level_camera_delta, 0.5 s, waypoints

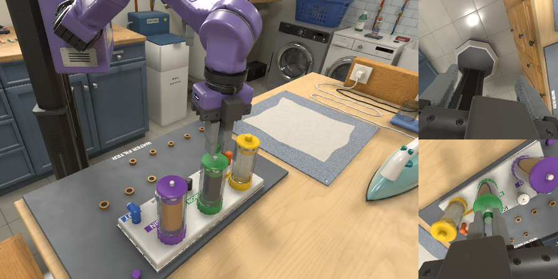R 39 298 419, 0 100 0, -91 0 -42, 15. L -61 262 1052, 0 100 0, 22 0 -97, 94. Base. Camera 509, 5 56 83, 100 -8 0

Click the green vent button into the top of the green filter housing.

R500515500500500500485 L500500500 B500500500
